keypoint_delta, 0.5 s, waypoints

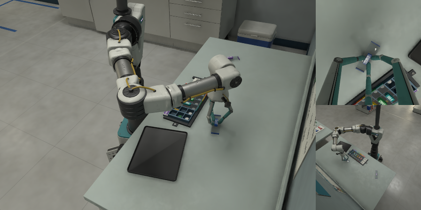R 198 872 825, 0 100 0, -97 0 23, 19, tips 0 -18 200, 14 8 200, -11 7 200. Base. Camera 1744, -5 68 74, 100 7 0

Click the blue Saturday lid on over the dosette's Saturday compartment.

R500498500482500504518500496t500505499i494496498m506495498 B500500500
